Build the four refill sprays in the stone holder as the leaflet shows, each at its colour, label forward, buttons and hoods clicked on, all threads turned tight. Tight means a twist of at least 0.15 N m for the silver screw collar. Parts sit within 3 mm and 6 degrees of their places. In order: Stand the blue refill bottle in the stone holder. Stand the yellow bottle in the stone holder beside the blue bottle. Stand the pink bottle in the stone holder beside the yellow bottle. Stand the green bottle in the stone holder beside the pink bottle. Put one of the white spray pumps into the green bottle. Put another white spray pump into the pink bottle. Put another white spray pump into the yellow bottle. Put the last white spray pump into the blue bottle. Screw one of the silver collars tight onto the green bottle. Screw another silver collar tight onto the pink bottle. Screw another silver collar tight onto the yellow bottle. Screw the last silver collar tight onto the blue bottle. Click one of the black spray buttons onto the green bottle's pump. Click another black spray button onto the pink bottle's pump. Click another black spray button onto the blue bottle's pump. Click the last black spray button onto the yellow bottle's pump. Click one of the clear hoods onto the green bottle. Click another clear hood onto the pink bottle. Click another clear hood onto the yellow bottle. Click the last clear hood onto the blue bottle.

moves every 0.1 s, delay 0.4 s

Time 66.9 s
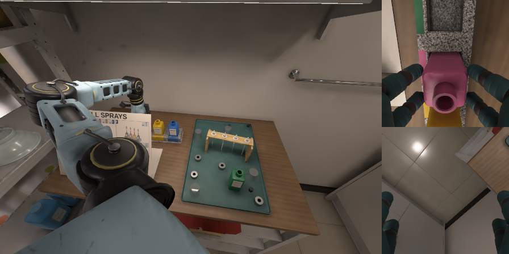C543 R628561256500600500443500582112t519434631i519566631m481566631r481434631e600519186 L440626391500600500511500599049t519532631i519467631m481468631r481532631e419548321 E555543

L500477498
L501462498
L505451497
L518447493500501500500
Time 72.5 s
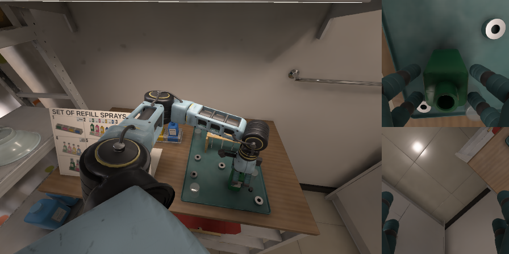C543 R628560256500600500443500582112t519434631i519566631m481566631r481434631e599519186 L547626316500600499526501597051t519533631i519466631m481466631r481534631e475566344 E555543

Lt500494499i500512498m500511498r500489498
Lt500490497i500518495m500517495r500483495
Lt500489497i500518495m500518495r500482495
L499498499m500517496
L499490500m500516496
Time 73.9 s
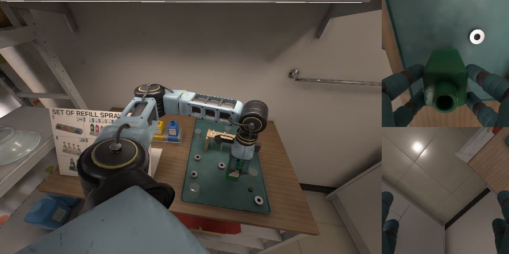C543 R628560256499600500443500582112t519434631i519566631m481566631r481434631e599519186 L540609323500600500525500597042t519529631i519470631m481471631r481530631e466559345 E555543

L449488544
L449489543501498501500
L449490543501498501500
L449489543501497501500
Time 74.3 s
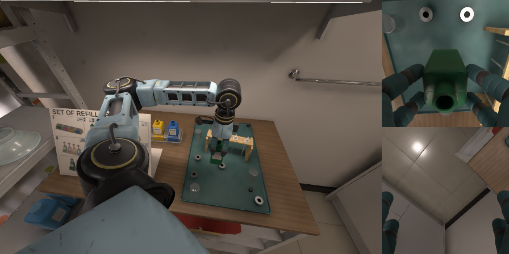C543 R628560256500600500443500582112t519434631i519566631m481566631r481434631e599519186 L524603337501600499523501597042t519529631i519470631m481471631r481530631e447554341 E555543

L449489543
L449489543500498500500e476496482
L449489543500498500500e480497483
L449489542501498501500
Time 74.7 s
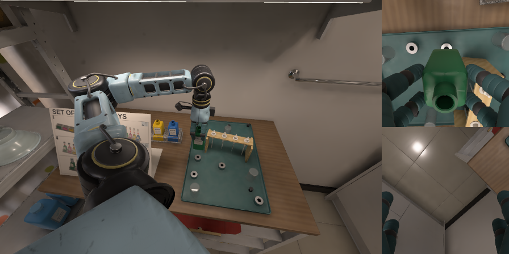C543 R628560256500600500443500582112t519434631i519566631m481566631r481434631e599519186 L506599353500600499521501598042t519529631i519470631m481471631r481530631e432549333 E555543

L448490542501498501500
L448490541501498501500
L446489538501497501500
L445489535
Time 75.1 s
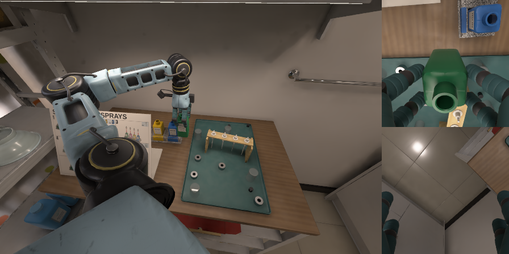C543 R628561256500600500443500582112t519434631i519566631m481566631r481434631e599519186 L489596368501600499518501598042t519529631i519470631m481471631r481530631e425547327 E555543

L442489531501498501500e495501495
L440489527501498501500
L437489521501498501500
L435490516501498501500
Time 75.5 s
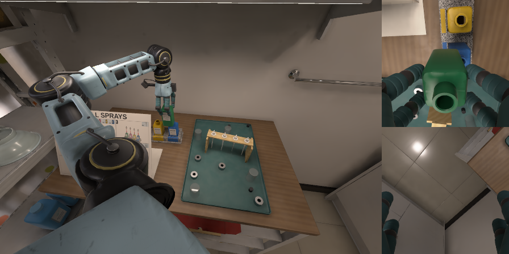C543 R628561256500600500443500582112t519434631i519566631m481566631r481434631e599519186 L473593381501600499516501599042t519529631i519470631m481471631r481530631e422546324 E555543

L434491509501498501500
L434494504501498501500
L438501501501498501500
L445510500501498501500
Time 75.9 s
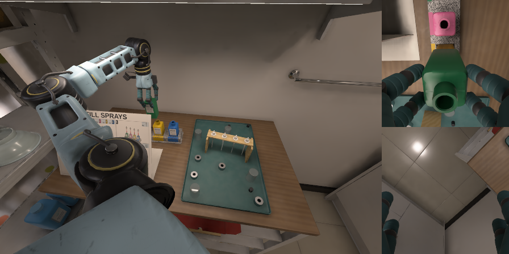C543 R628561256500600500443500582112t519434631i519566631m481566631r481434631e600519186 L452590390501600499514501599042t519529631i519470631m481471631r481530631e420546322 E555543

L457520500
L469528499500499501500e497506497
L481534499500499501500e498508498
L489537499e499508499
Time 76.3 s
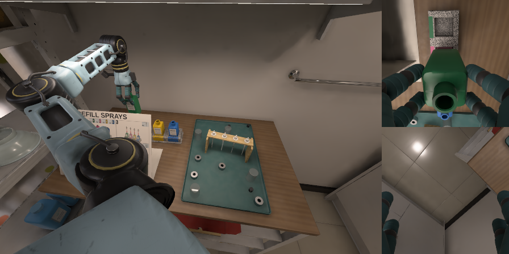C543 R628561256500600500443500582112t519434631i519566631m481566631r481434631e600519186 L431589393501600499512501599042t519529631i519470631m481471631r481530631e417545318 E555543

L495539499e500507501
L498538498
L500533498
L500527498
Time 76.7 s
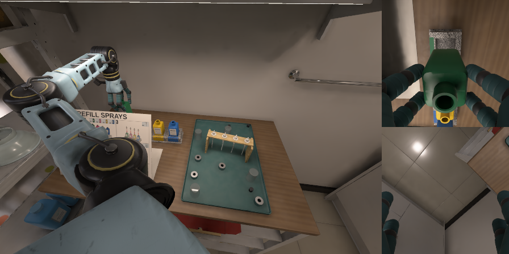C543 R628561256500600500443500582112t519434631i519566631m481566631r481434631e600519186 L420601393500600499510501599042t519529631i519470631m481471631r481530631e416546317 E555543

L500516499
L500507499
hold
hold
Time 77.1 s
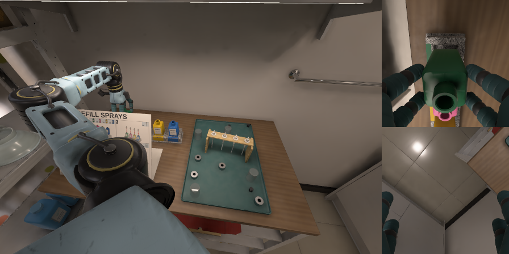C543 R628561256500600500443500582112t519434631i519566631m481566631r481434631e600519186 L420612393500600499510501599042t519529631i519470631m481471631r481530631e416548317 E555543

hold
L500500498
L501502498500502500500
L501504497500503500500
L501505497500504500500
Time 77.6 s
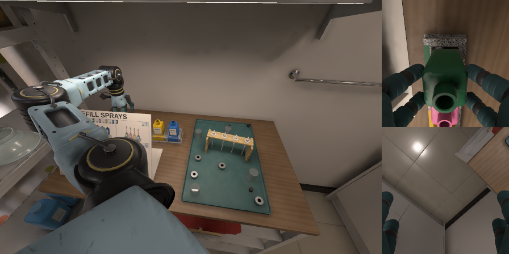C543 R628561256500600500443500582112t519434631i519566631m481566631r481434631e600519186 L420615393500600499510501599042t519529631i519470631m481471631r481530631e416548317 E555543

L501506497
L501506498500502500500
L500506499
L500505499
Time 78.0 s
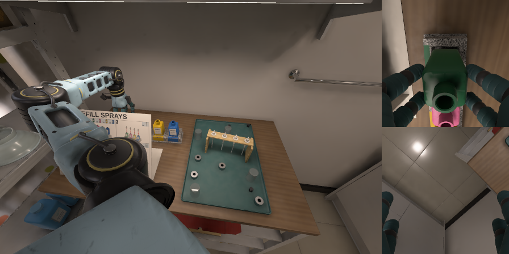C543 R628561256500600500443500582112t519434631i519566631m481566631r481434631e600519186 L420616393500600499513501599042t519529631i519470631m481471631r481530631e416548317 E555543

L500505499
L500506498
L500506498
L500506498
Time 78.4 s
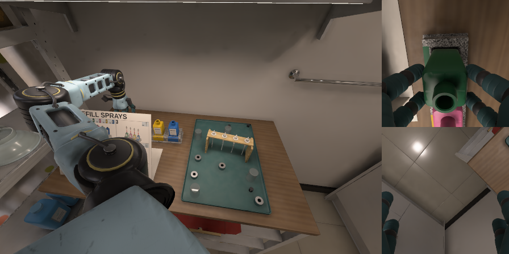C543 R628561256500600500443500582112t519434631i519566631m481566631r481434631e600519186 L420619392500600499515501599042t519529631i519470631m481471631r481530631e417549317 E555543

L500506499
L500506499
L500506499
L500506498
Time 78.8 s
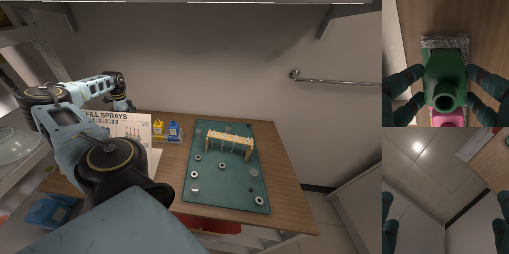C543 R628561256500600500443500582112t519434631i519566631m481566631r481434631e600519186 L420621392500600499515501599042t519529631i519470631m481471631r481530631e417549318 E555543

L500506498
L500505499
L500505499
L500506499
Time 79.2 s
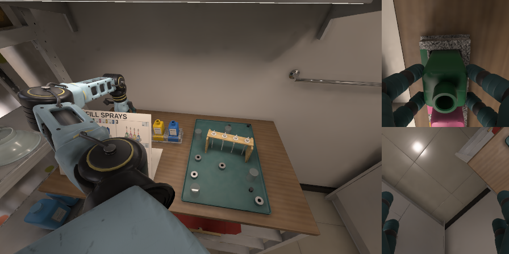C543 R628561256500600500443500582112t519434631i519566631m481566631r481434631e600519186 L420624392500600499515501599042t519529631i519470631m481471631r481530631e417549318 E555543

L500505498
L500499499
hold
L500499499
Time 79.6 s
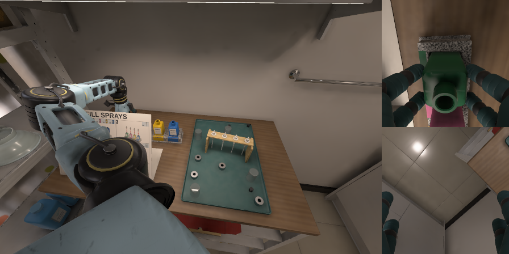C543 R628561256500600500443500582112t519434631i519566631m481566631r481434631e600519186 L420626393500600499515501599042t519529631i519470631m481471631r481530631e418550319 E555543

hold
hold
hold
Lt500493499i500511498m500511498r500489498
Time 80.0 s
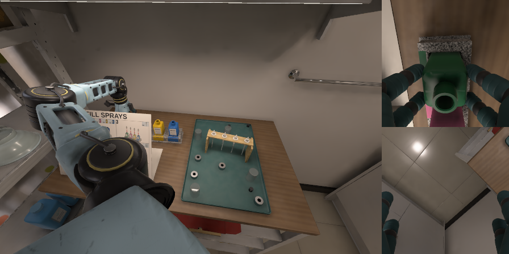C543 R628561257500600500443500582112t519434631i519566631m481566631r481434631e600519187 L420626393500600499515501599042t519529630i519470631m481471631r481530631e418550319 E555543

Lt500498500i500503500m500502500r500497500
Lt500502500i500498500m500498500r500502500
Lt500504500i500497500m500496500r500504500
Lt500506500i500495500m500495500r500505500
Lt500506500i500495500m500495500r500505500
Lt500504500i500497500r500503500
hold
L500496498t499500500
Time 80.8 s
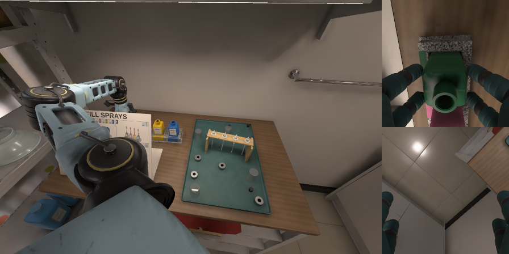C543 R628561256500600500443500582112t519434631i519566631m481566631r481434631e600519187 L420626392500600499515501599048t519532631i519467631m481468631r481532631e418550319 E555543

L500487499
L501475499
L502459498
L507449497500498500500
